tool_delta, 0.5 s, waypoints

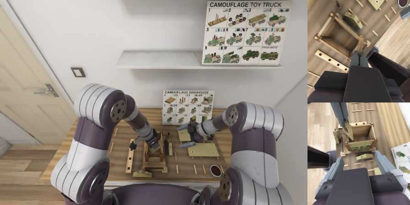R 157 622 363, -67 74 10, 0 -13 99, 94. L 3 644 328, 29 96 3, 47 -12 -87, 7. Base. Camera 867, 0 69 73, 100 0 0

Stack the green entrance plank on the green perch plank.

R499500500 L489507507506467557493 B500500500
